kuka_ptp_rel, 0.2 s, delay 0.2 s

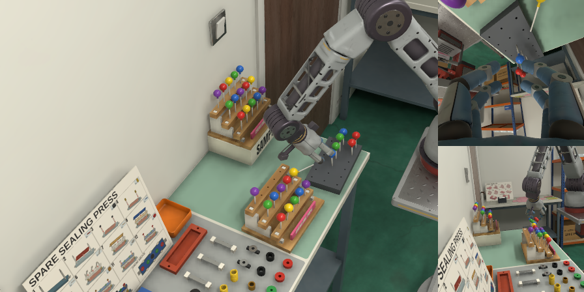R joints -37 34 114 -19 68 81, 597 162 160, -24 -57 -78, 87 -49 9, 31, tips 18 -24 146, 18 24 147, -18 24 147, -18 -24 146. Torso joints 463. Base. Camera 158 1352 1350, 41 -61 -68, -86 -51 -7

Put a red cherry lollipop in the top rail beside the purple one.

PTP_REL {A1 5.38, A2 -1.93, A3 5.64, A4 -1.14, A5 -4.63, A6 -1.25}
GRIP(31.1)
